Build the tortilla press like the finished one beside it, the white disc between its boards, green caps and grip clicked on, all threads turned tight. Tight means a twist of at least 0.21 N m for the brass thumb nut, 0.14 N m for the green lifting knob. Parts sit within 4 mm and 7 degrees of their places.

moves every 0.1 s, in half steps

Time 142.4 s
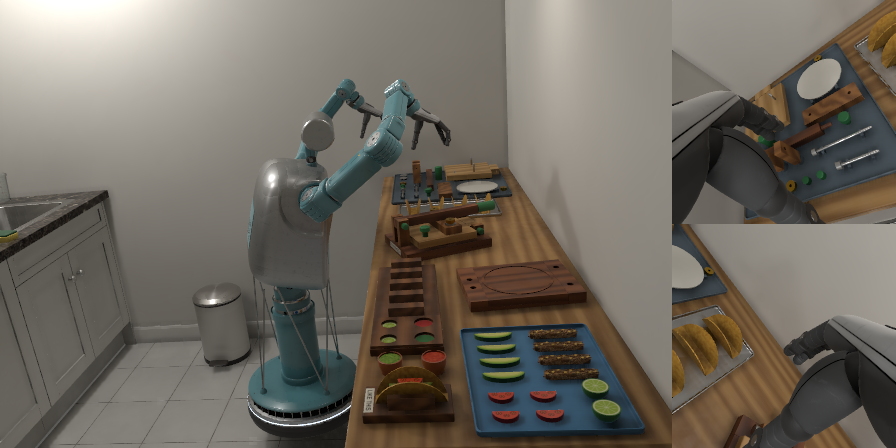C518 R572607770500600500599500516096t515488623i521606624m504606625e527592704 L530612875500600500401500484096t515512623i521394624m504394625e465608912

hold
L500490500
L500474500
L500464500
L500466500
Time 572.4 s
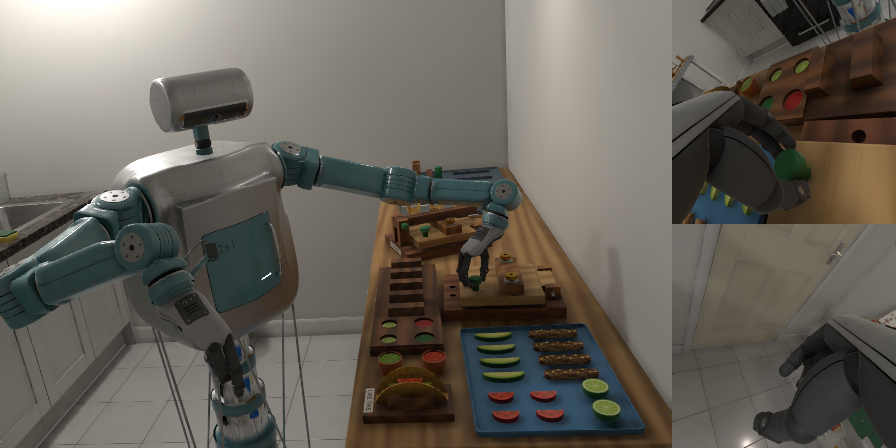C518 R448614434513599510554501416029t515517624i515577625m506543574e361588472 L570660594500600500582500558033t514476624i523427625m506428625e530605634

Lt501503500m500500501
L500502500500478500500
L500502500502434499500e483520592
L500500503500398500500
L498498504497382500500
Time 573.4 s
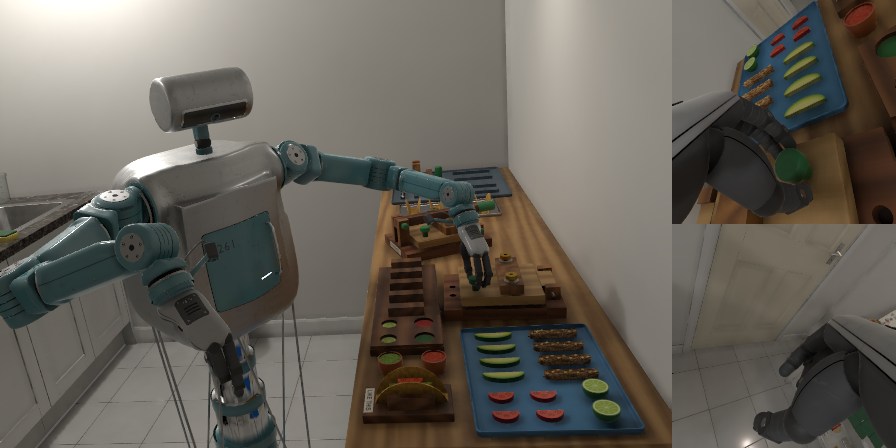C518 R448614434513599510554501416029t515517624i515577625m506543574e361588472 L570660594500600501467499594036t515479624i524428625m506428626e519604672

hold
hold
hold
Lt500495500i500505500m500506500
hold
Lm500506499
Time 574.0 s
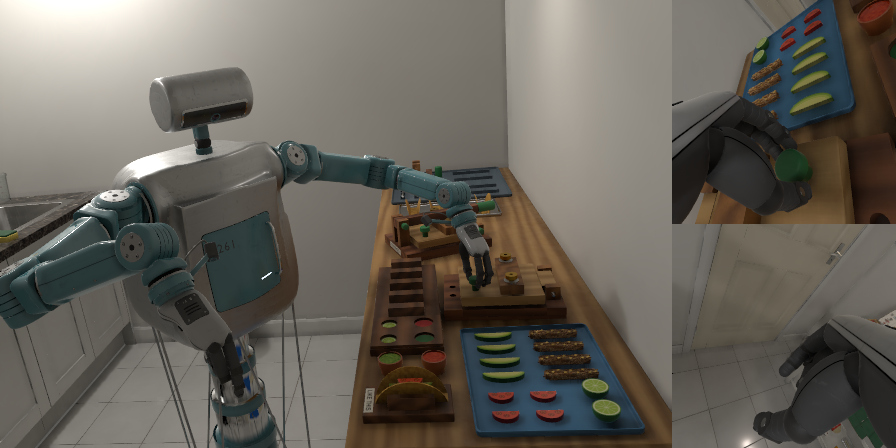C518 R448614434513599510554501416029t515517624i515577625m506543574e361588472 L570660594500600500463500593029t515476624i524431625m506432626e519603673

Lt500496500i500505500
Lt500500499i500501500m500502499
Lt500496499i500502499m500503499
Lt501491498i499504499m500505499
Lt501489498i499505499m500506498
L500502500500520500500i499505499
L501502502501554502500t501489498i499506499m500507498
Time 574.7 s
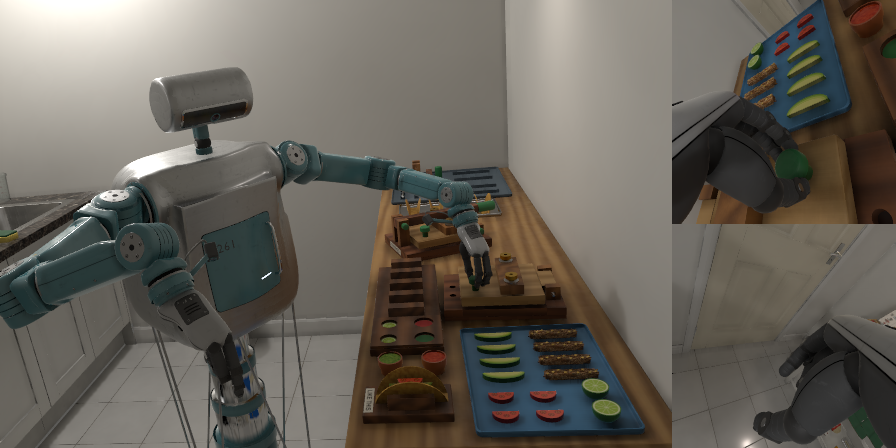C518 R448614434513599510554501416029t515517624i515577625m506543574e361588472 L570660594500600500473500596025t516473624i524432625m507434625e519604672

L501502502501580502500
L500502500500600500500t500490498
L500504500499614498500
L500504500502618499500
L500504500502616499500
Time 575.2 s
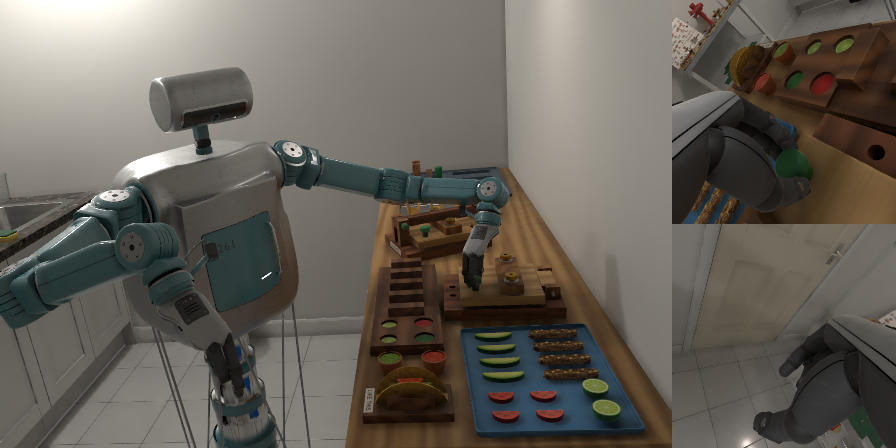C518 R448614434513599510554501416029t515517624i515577625m506543574e361588472 L570660594500600499563500578025t516473624i523432626m507434625e527609649

L500502500502584499500
L498502501503538500500
hold
hold
Lt499490497m499505498
Lt500496499i500502499m500502499
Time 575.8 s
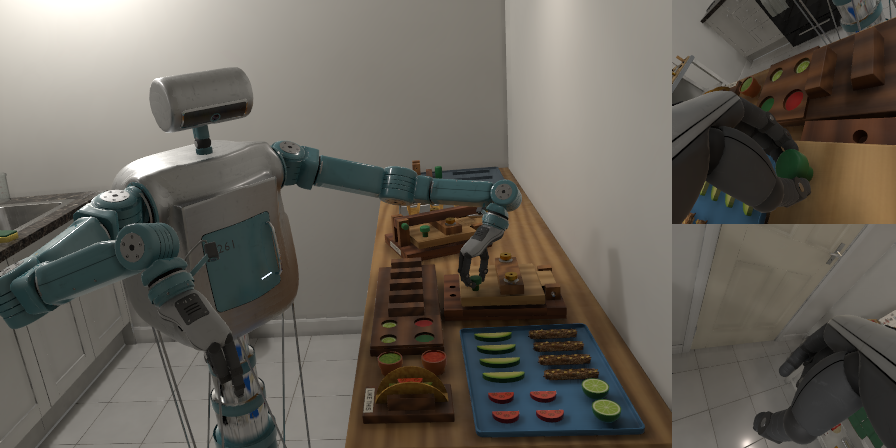C518 R448614434513599510554501416029t515517624i515577625m506543574e361588472 L570660594500600500582500558025t515474624i523433626m506435625e530605634

Lt501500500i500499500m500499500
L501502502t500501500
Lt500502500i500498500m500498500
Lt500502500i500498500m500498500
Lt500504500i500496500m500496500
Lt500503500m500494500
Lm500496500
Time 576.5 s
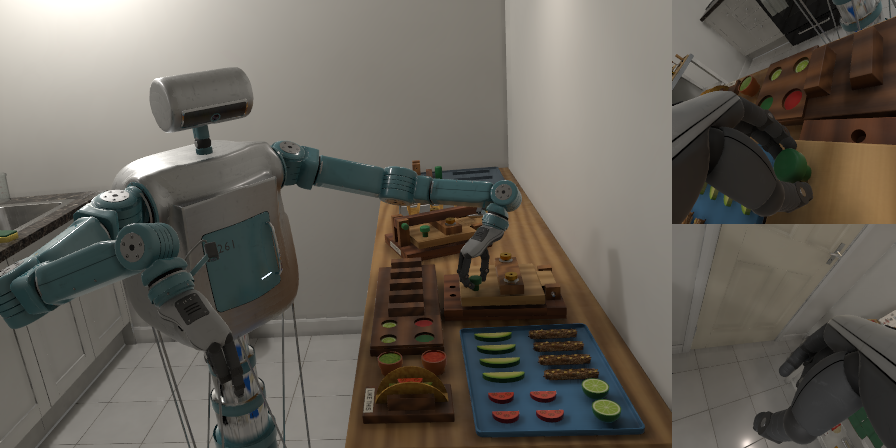C518 R448614434513599510554501416029t515517624i515577625m506543574e361588472 L570660594500600500582500558035t515478624i524428626m506428626e530605634

Lm500498500
hold
L501500502499466498500m500501500
L501502502500420500500e478526612
L500500506500390500500
L498498504498382501500
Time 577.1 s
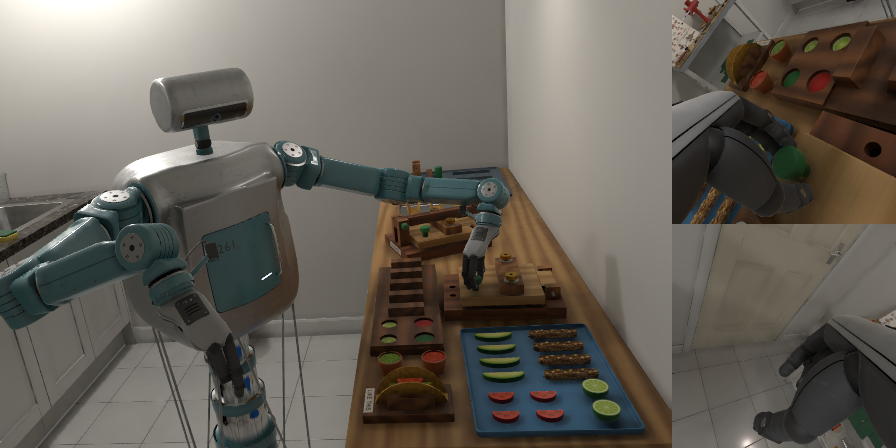C518 R448614434513599510554501416029t515517624i515577625m506543574e361588472 L570661595500600502546498589036t515479624i524427626m506428626e526609653

L497496500497386500500
L497496497497398500500
L497498497497410500500
L499498498496444498500
L499498498497478500500
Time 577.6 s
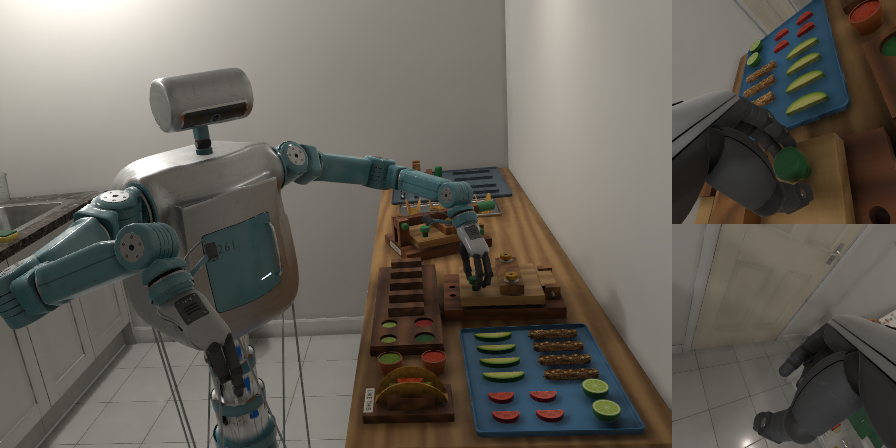C518 R448614434513599510554501416029t515517624i515577625m506543574e361588472 L570660595500600501465499594036t515479624i524427626m506428626e519603673

hold
hold
hold
Le497506500
Le492526497
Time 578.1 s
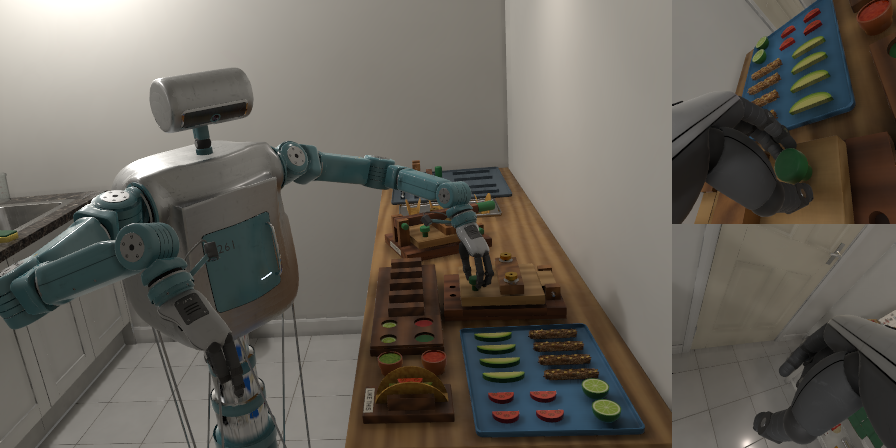C518 R448614434513599510554501416029t515517624i515577625m506543574e361588472 L570660594500600500463500593036t515479624i524427626m506428626e519604673

Le486542493
Le484550490
Le481554485
Le482556479
Le480556475
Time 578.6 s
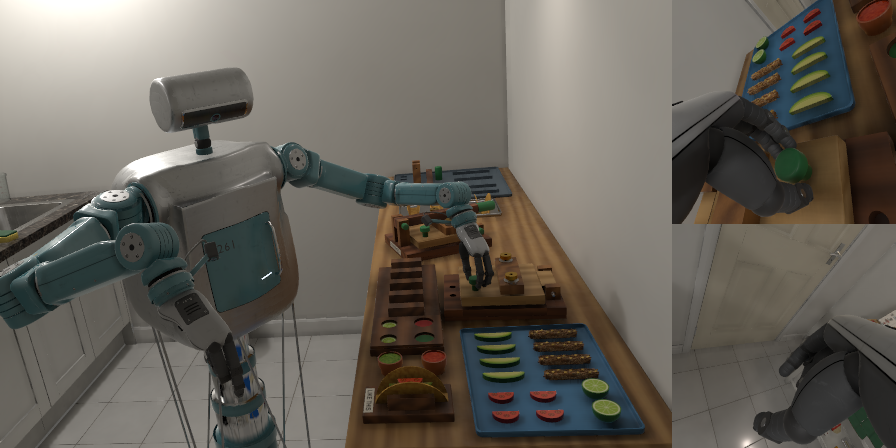C518 R448614434513599510554501416029t515517624i515577625m506543574e361588472 L570660595500600500463500593036t515479624i524427626m506428626e515617670

Le479558467
Le479558460
Le482544465
L500502500
L500500500
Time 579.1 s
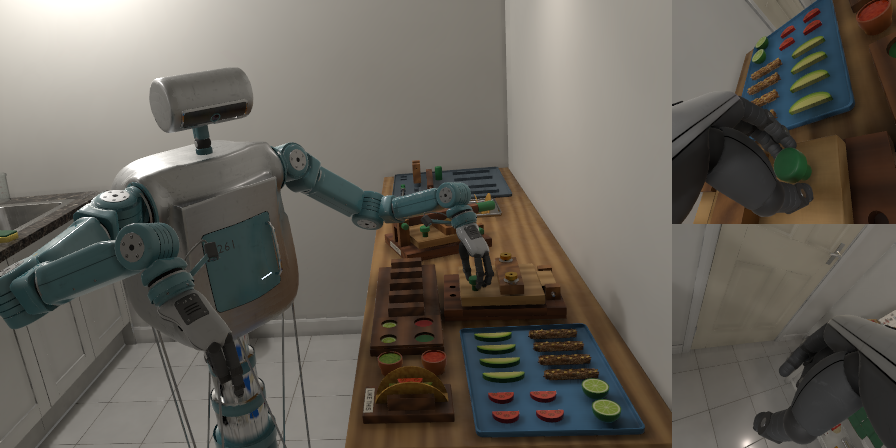C518 R448614434513599510554501416029t515517624i515577625m506543574e361588472 L570660595500600500463500593036t515479624i524427626m506428626e510628662

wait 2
Li500501500m500501500
L500500500t500495500i500506500m500506500
hold
Li500506500m500506500
Lt500496500i500500499m500500499
Lt500501500i500502499m500502499
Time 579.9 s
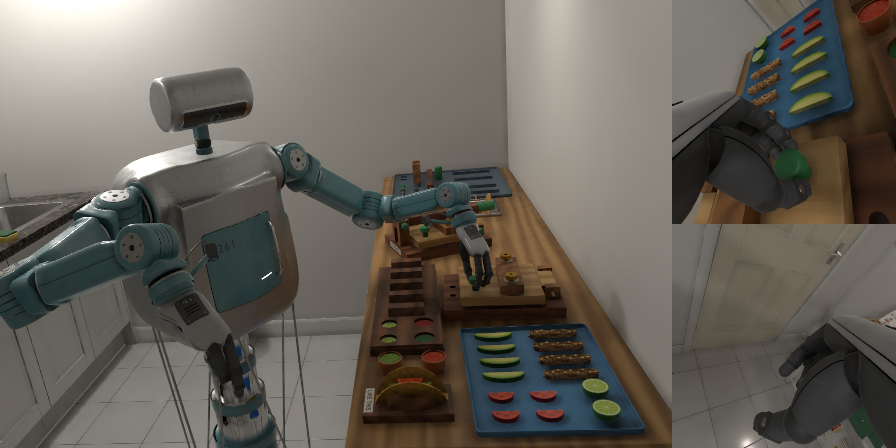C518 R448614434513599510554501416029t515517624i515577625m506543574e361588472 L570660594500600500463500593028t515474624i524431626m506432626e510628662

Lt500496499i500504499m500504499
Lt500492498i499507499m500507498
Lt501489497i499508498m500508497
L500500500500530500500m500507498
L501502502500578500500e538476464
L503502500500612500500i499507499
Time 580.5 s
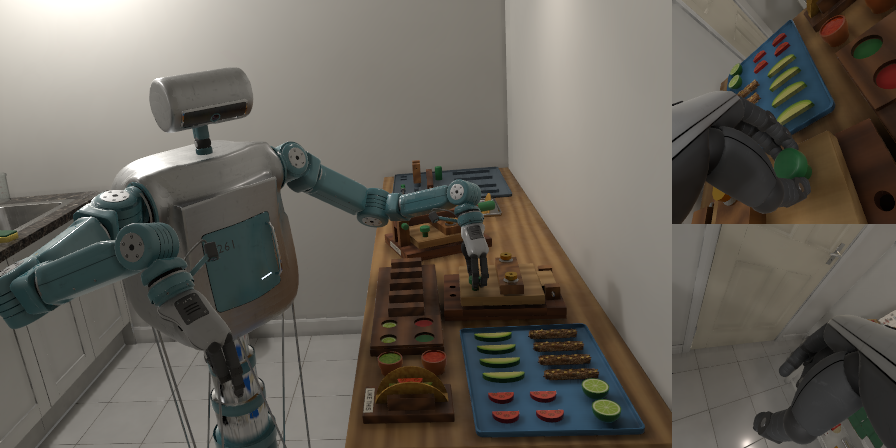C518 R448614434513599510554501416029t515517624i515577625m506543574e361588472 L570660595500600500498500600025t516473624i524433625m507434625e514626659

L502500499500622500500t500490498
L502500499500618500500
L502502499500614500500
L503500500499592498500
L503500500502548499500
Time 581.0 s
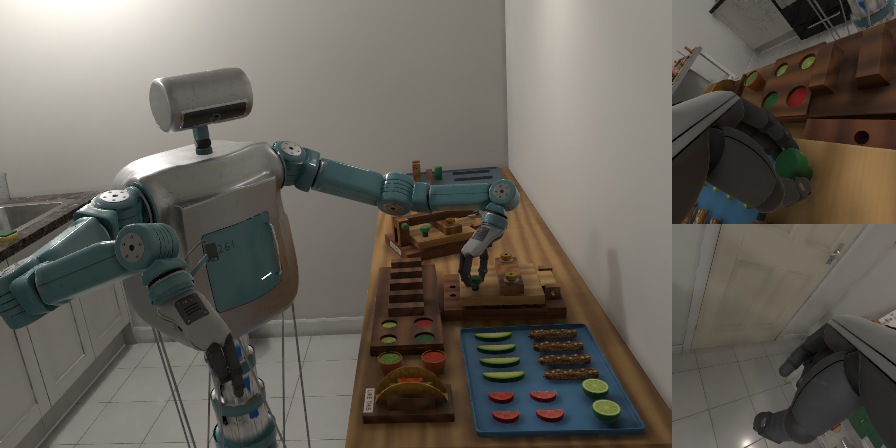C518 R448614434513599510554501416029t515517624i515577625m506543574e361588472 L570660594499600499580501559025t517474624i524433626m507434626e528610633

L503500500502514499500
hold
L501502502
Lt499492498i499505498m500504498
Lt500497500i500502500m500501500
Lt500501500i500499500m500499500
Lt500502500i500499500m500499500
Lt500502500i500498500m500498500
Lt500503500i500498500m500498500
Lt500504500i500496500m500496500
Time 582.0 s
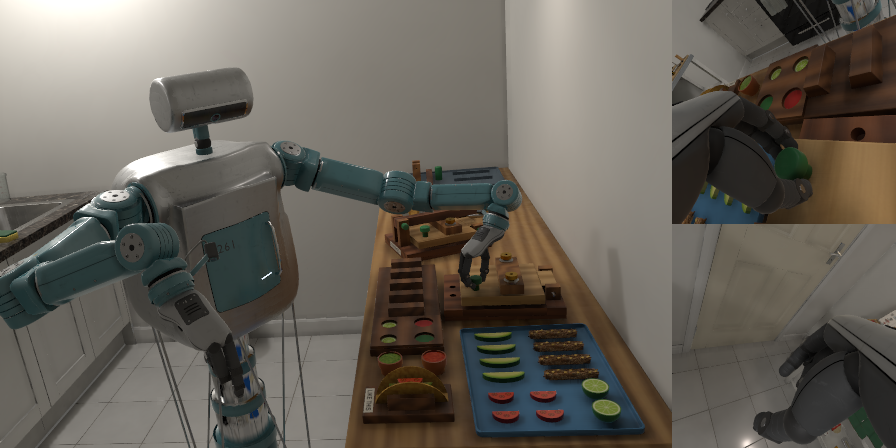C518 R448614434513599510554501416029t515517624i515577625m506543574e361588472 L570660594500600500582500558030t517476624i524430626m507431626e528609631

Lt500502500
Lt500501500m500497500
Lt499501500
L499500498500492500500i500501500
L500500500500456500500m500500499
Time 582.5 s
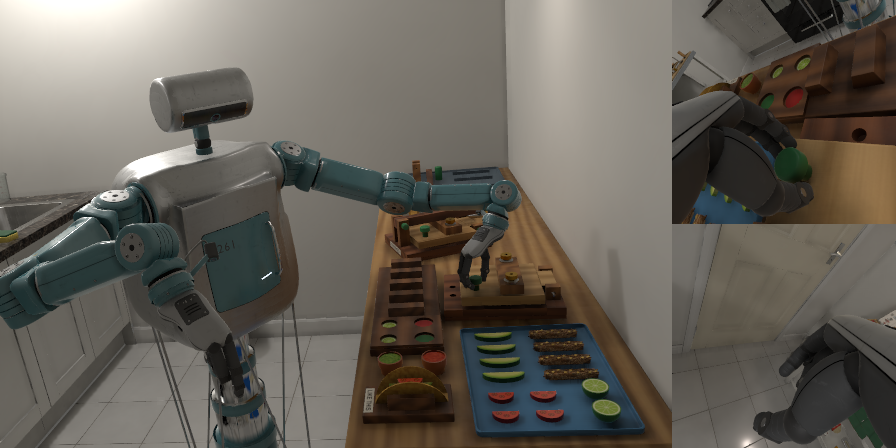C518 R448614434513599510554501416029t515517624i515577625m506543574e361588472 L570660594500600500578500563036t516479624i524427626m507427626e528609632

L501500502500414500500
L498498504500392500500
L497498503500386500500
L497498500497384500500
L499498498497384500500e440542571
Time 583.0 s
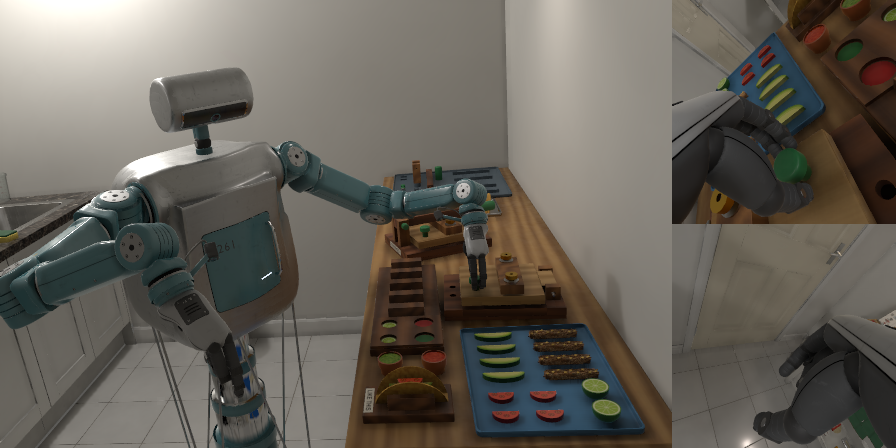C518 R448614434513599510554501416029t515517624i515577625m506543574e361588472 L570660594500600501490499600036t516479624i524428626m507428625e516624657

L499498498497384500500
L499500498497384500500
L499500498500386500500e464544489
L499498498500384500500
L499500498500384500500
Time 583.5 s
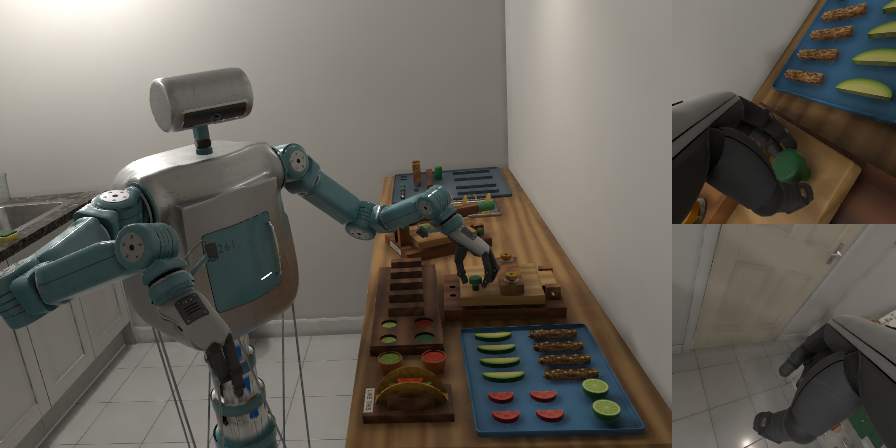C518 R448614434513599510554501416029t515517624i515577625m506543574e361588472 L570660594500600500409499541036t516479624i524428626m507428625e505635659

L500500497500384500500
L502500499500384500500
L499500498500388500500
L497500497503426500500
L497500497503470500500
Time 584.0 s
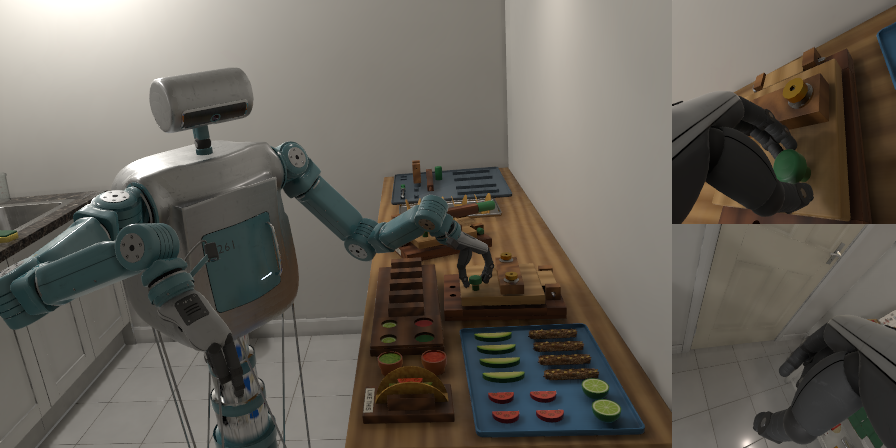C518 R448614434513599510554501416029t515517624i515577625m506543574e361588472 L570660594500600499409500458036t516479624i524428626m507427625e504641637

hold
hold
Lt499498500i500504499m500502500
Lt499495500i500507499m500504500
Lm500504500
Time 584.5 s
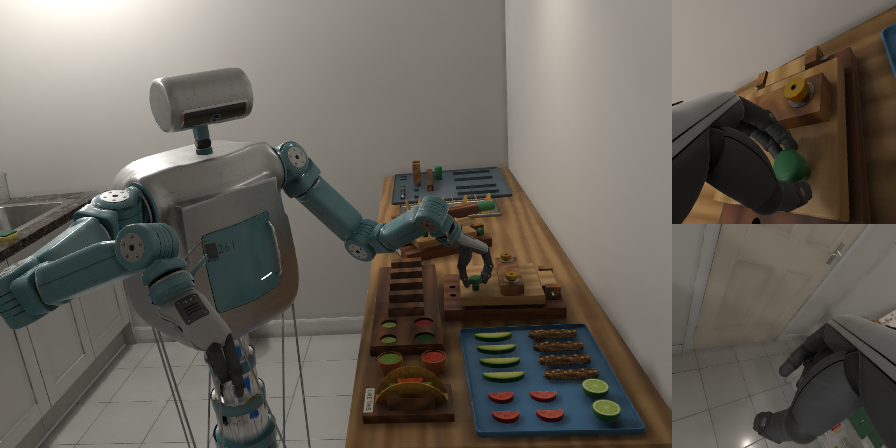C518 R448614434513599510554501416029t515517624i515577625m506543574e361588472 L569660594500600500410500457030t515476624i524432625m507430625e504641636

Lt500496500m500504500
Lt500496500i499499500m500504500
Lt500501500i499500500m499500500
Lt500496499i499502499m500501499
Lt501492498i499506499m500503499
L500500500500506500500i499505499
L500500500500542500500m500504499
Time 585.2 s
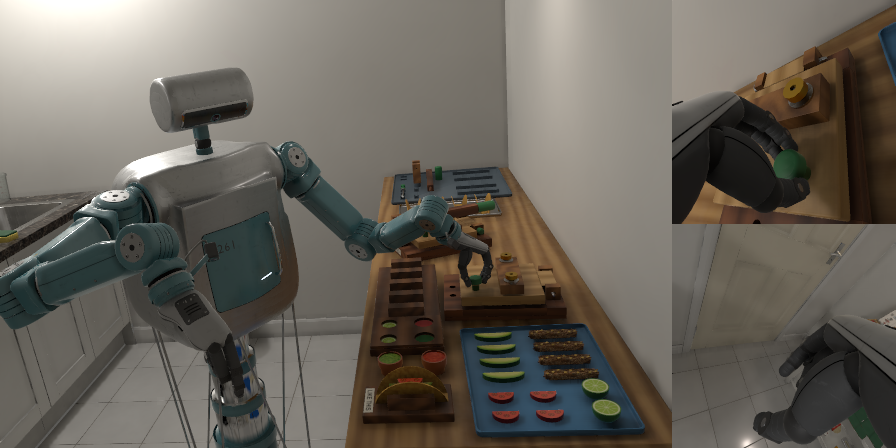C518 R448614434513599510554501416029t515517624i515577625m506543574e361588472 L570660594500600500407500462026t515473624i524433625m507432625e505641636

L501500502500586500500
L501500502500610500500
L501500502500614500500
L501500502500616500500t499491498i500505499
L501500502498616501500t499490498m500504499
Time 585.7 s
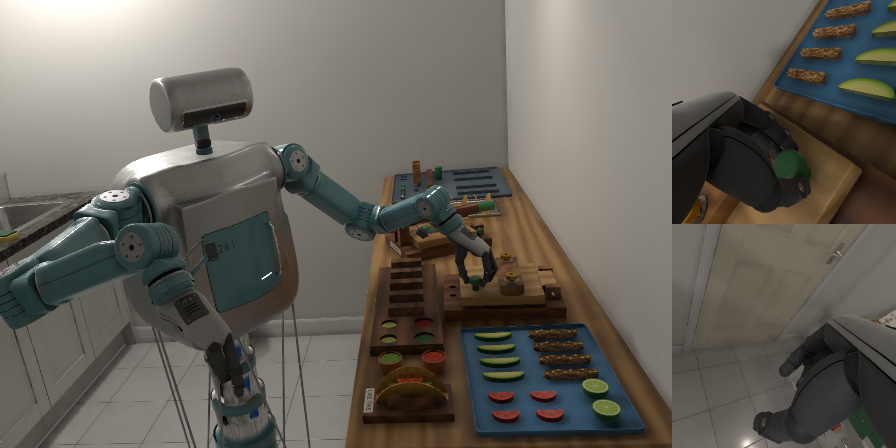C518 R448614434513599510554501416029t515517624i515577625m506543574e361588472 L569660594500600501418499557025t516473624i524433625m506432625e505635659

L503500500498616501500i500506499
L503500500498614501500t500489498m500505499e539454505
L503500500498614501500t500489497
L504502499498616501500
L504502499500616500500
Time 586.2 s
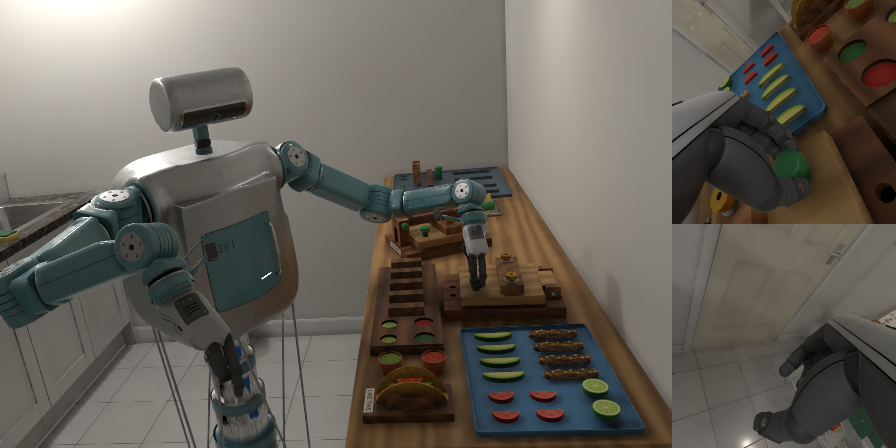C518 R448614434513599510554501416029t515517624i515577625m506543574e361588472 L570660594500600501509499600025t516473624i524433625m507433625e516623658

L503502497500616500500
L503502497500614500500
L503502497500610500500
L500500497500576500500
L499500498503532500500
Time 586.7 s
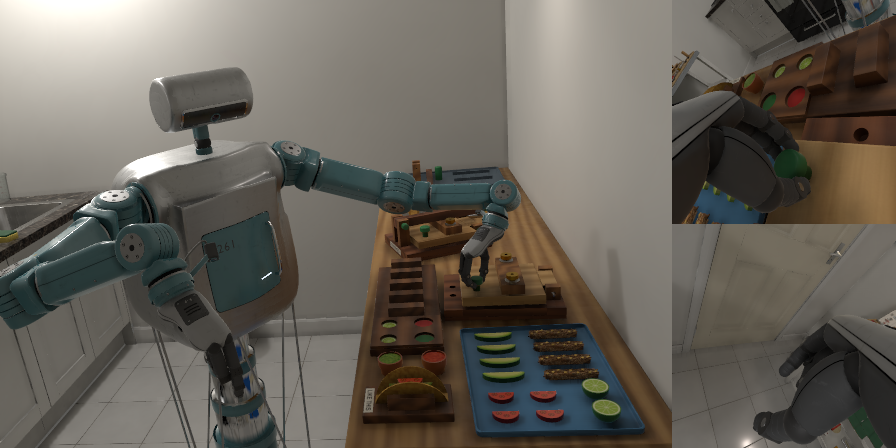C518 R448614434513599510554501416029t515517624i515577625m506543574e361588472 L570660594500600499581501559025t516473624i524433625m507433625e528609633

hold
Lt499491498i499505499m500504499
L500500500t499493499i499504499m500503499
hold
Lt500495499i499502499m500502499
Lt500499500i500501500m500501500
Lt500501500i500499500m500499500
Lt500501500i500499500m500498500
Lt500502500i500498500m500498500
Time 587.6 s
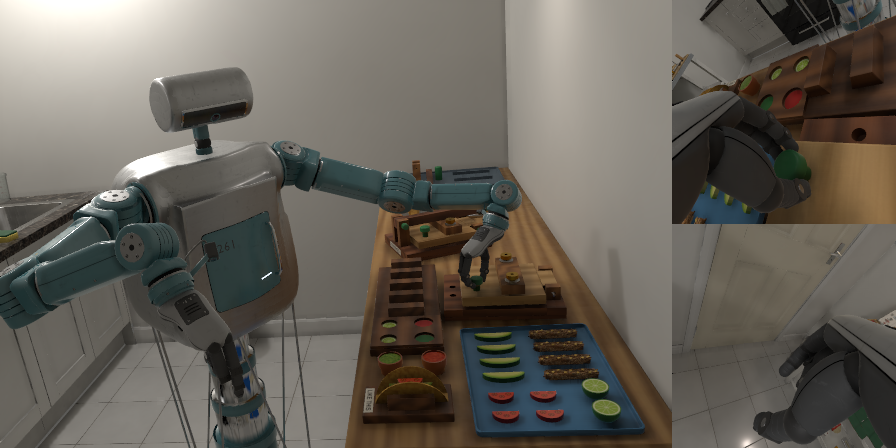C518 R448614434513599510554501416029t515517624i515577625m506543574e361588472 L570660594500600500582500558029t515475625i524432625m507431625e528608631

Lt500502500i500497500m500497500
Lt500503500i500497500m500497500
Li500497500
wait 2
L500500500500484500500t500501500
L500502500500442500500
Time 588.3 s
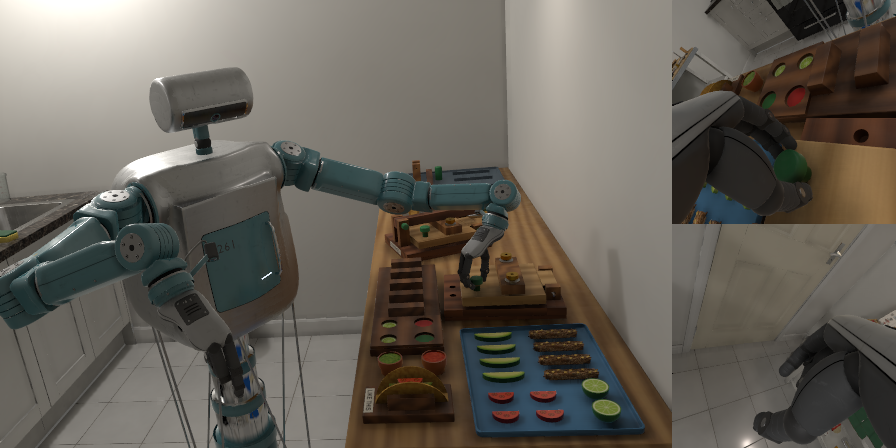C518 R448614434513599510554501416029t515517624i515577625m506543574e361588472 L570660594500600500576499566035t515478625i524428625m507428625e528609633

L500500503500406500500
L500498503500390500500
L498496501497384500500
L499498498497382500500e442542591
L499498498497384500500
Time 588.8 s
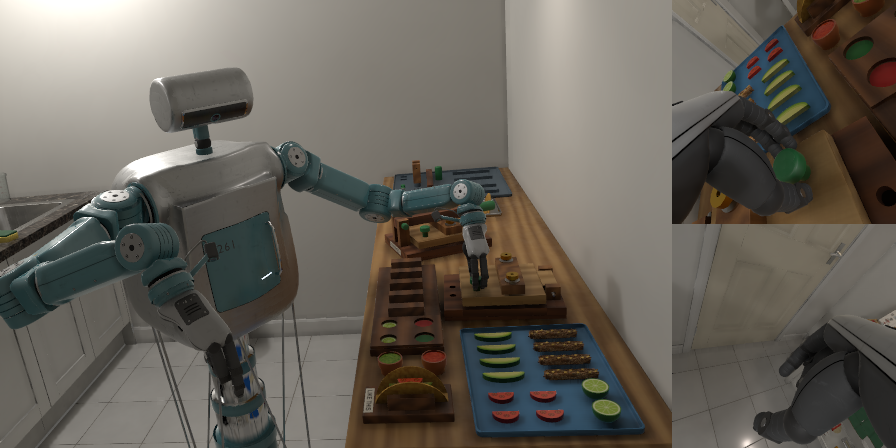C518 R448614434513599510554501416029t515517624i515577625m506543574e361588472 L570660594500600501484499599036t515479624i524428625m507428625e516623659

L499498498499386498500e453532544
L499498498499386498500
L499500498497384500500
L500500500498384501500e478550450
L502500499500384500500
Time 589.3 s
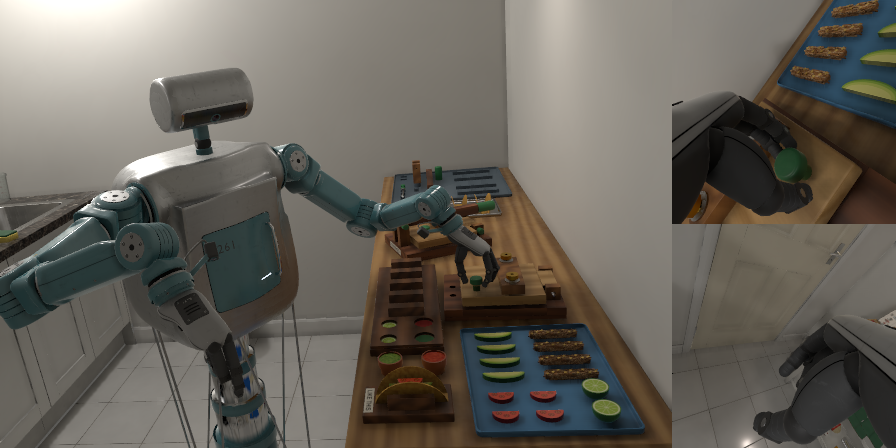C518 R448614434513599510554501416029t515517624i515577625m506543574e361588472 L570660594499600500406499535036t515479624i524428625m507428625e506633660

L502500499500382500500
L502500499500382500500
L499500498501398502500
L497500497503440500500
hold
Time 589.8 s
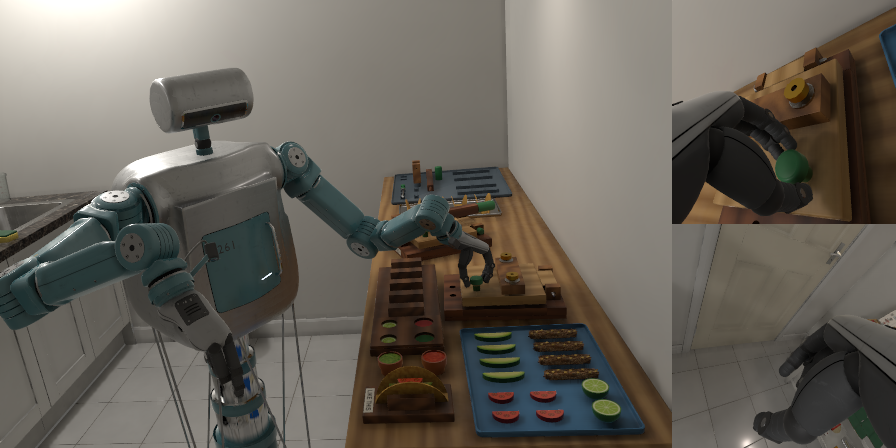C518 R448614434513599510554501416029t515517624i515577625m506543574e361588472 L570660594500600500410500457036t515479624i524428625m507428625e506640638

hold
hold
Lt500495500i500504500m500504500
Lt500494500i500505500m500505500
Li500505500m500505500
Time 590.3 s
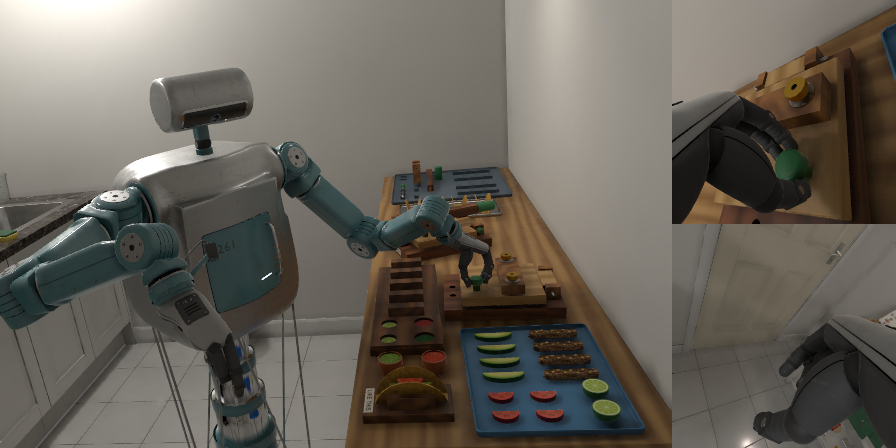C518 R448614434513599510554501416029t515517624i515577625m506543574e361588472 L570660594500600500410500457028t515474625i524431625m507431625e506640637

Lt500495500i500505500m500505500
Lt500499500i499501500m500501500
Lt500495499i499503499m500502499
Lt501490497i499505498m500504498
Lt501487496i499506498m500506497
L500500500500514500500t501488497
L500500500500556500500t501488497i499507499
L501500502500596500500m499506499
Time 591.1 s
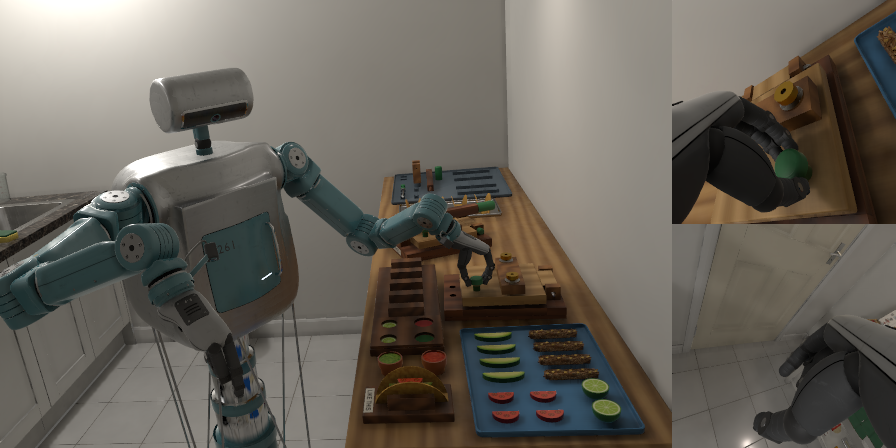C518 R448614434513599510554501416029t515517624i515577625m506543574e361588472 L570660594500600500401500483025t515473624i524433625m507433625e506640642

L501500502500612500500e499470608
L500500500500616500500
L498502501498616501500
L498502501498616501500
L498502501498614501500e530454525
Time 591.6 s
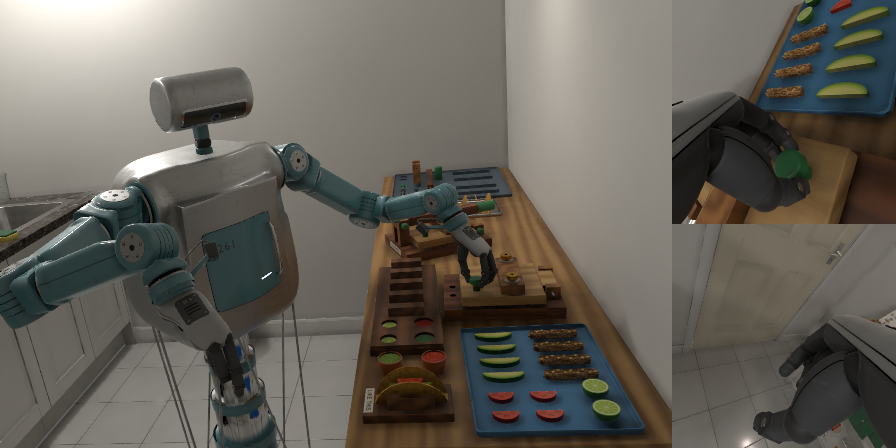C518 R448614434513599510554501416029t515517624i515577625m506543574e361588472 L570660594500600501437499577024t515473624i524433626m506434625e508629665

L500502500498614501500
L500502500498616501500
L500502500500616500500
L500502500500616500500
L500502500500616500500
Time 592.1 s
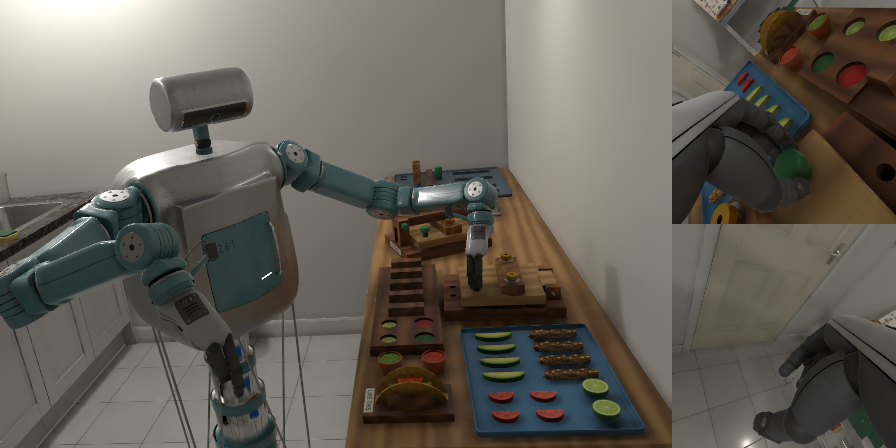C518 R448614434513599510554501416029t515517624i515577625m506543574e361588472 L570660594500600500536500593024t515473624i524433626m506434625e520619653

L500502500502614499500
L500502500502602499500
L498500501502562499500
L498500501t499488497
hold
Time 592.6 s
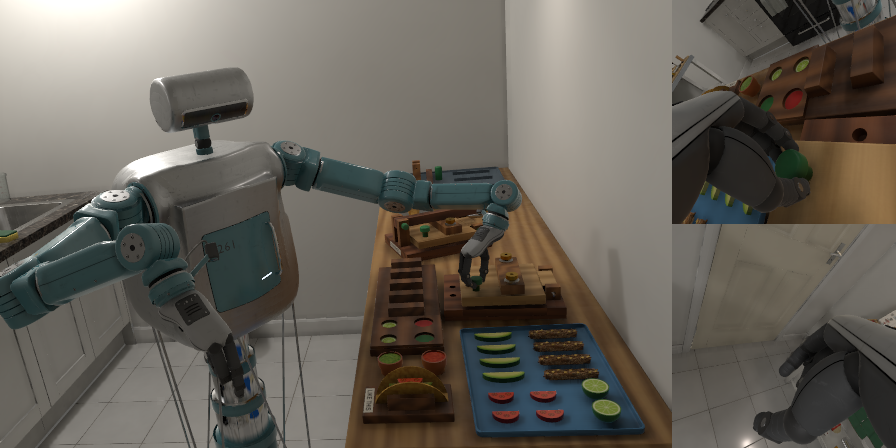C518 R448614434513599510554501416029t515517624i515577625m506543574e361588472 L570660594500600500582500558024t515473624i524433626m506434625e529608632

hold
Lt500491498i499504499m500503499
Lt501497500i500501500m500501500
L500500500500500500500t501501500i500499500m500499500
Lt501501500i500498500m500499500
Lt500502500i500498500m500498500
Lt500502500i500497500m500497500
Lt500504500i500496500m500495500
hold
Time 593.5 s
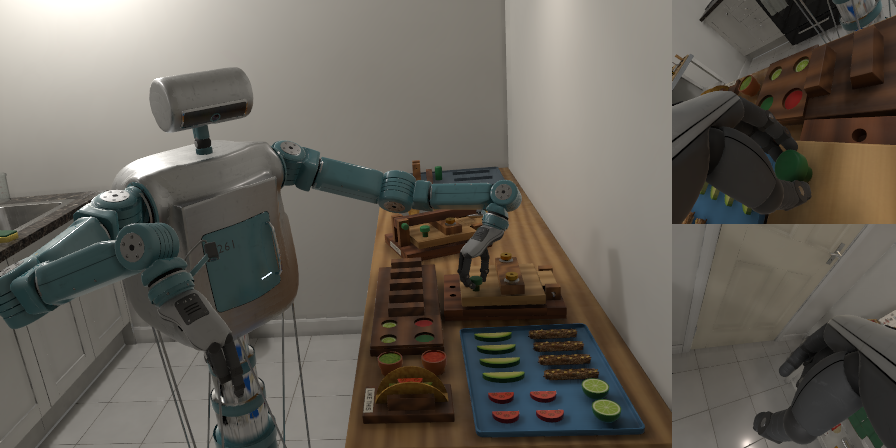C518 R448614434513599510554501416029t515517624i515577625m506543574e361588472 L570660594500600500582500558032t514477625i524429626m506430626e529608632

Lt501502500
Lm501499500
L501502502500490500500
L501502502500448500500
L500502503500406500500
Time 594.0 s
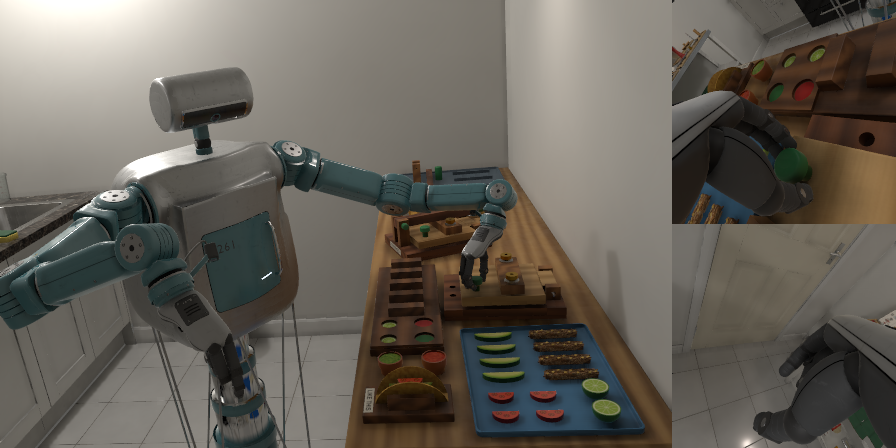C518 R448614434513599510554501416029t515517624i515577625m506543574e361588472 L570660594501600501565499576036t515479625i524427626m507427626e527612637

L498498504500388500500
L497498503498384501500
L497498500497384500500
L499498498497384500500e447528576
L497498497497388500500
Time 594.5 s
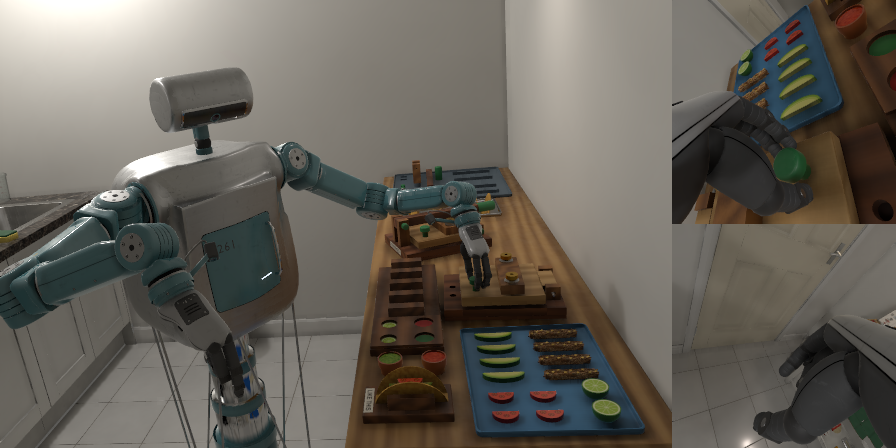C518 R448614434513599510554501416029t515517624i515577625m506543574e361588472 L570660594500600501466499594036t515479625i524427626m507427626e514623664

L497500497497390500500
L497500497498388501500e470542489
L499500498500384500500
L500500500500382500500
L502500499500384500500
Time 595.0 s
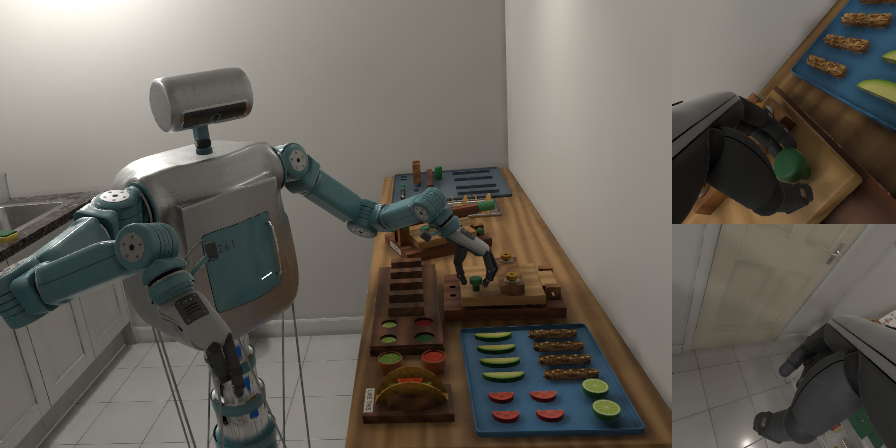C518 R448614434513599510554501416029t515517624i515577625m506543574e361588472 L569660594500600500402500518036t515479625i524427626m507427626e507633659

L500502497500384500500
L500500497503392500500
L497500497503430500500
hold
hold
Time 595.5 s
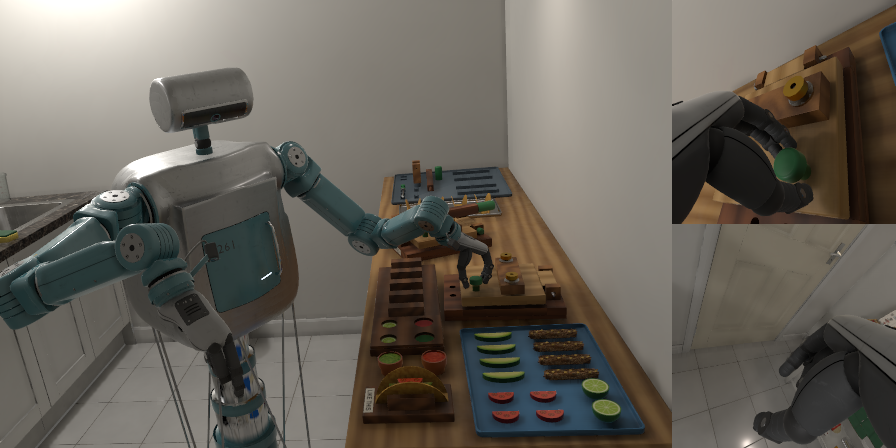C518 R448614434513599510554501416029t515517624i515577625m506543574e361588472 L569660594500600500410500457036t515479625i524427626m507427626e507639639

hold
Lt500496500i500504500m500504500
L502500499500500500500t500494500i500506500m500506500
Li500506500
Lt500495500i500501500m500501500
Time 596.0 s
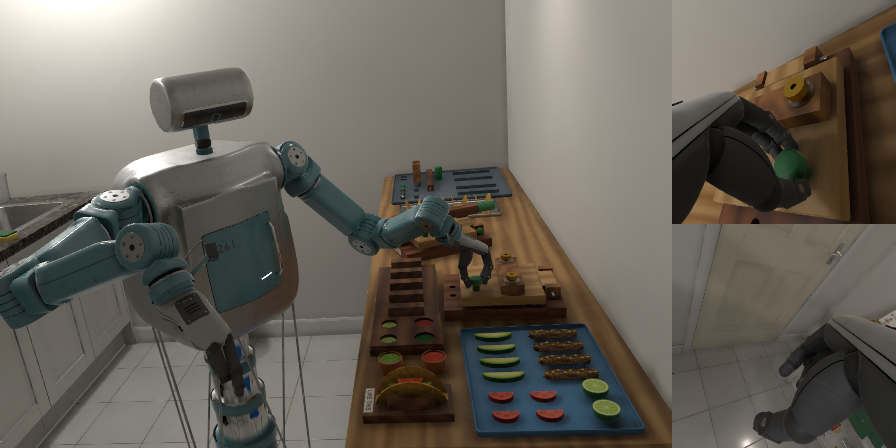C518 R448614434513599510554501416029t515517624i515577625m506543574e361588472 L570660594500600500410500457028t515474625i524431626m507431626e507638639

Lt500499499i500503499m500502499
Lt500495499i499505499m500504499
Lt501491498i499507499m500507498
Lt501488497i499508498m499507497
L499500498500508500500
L500500500500546500500
L498500501500588500500m500506498
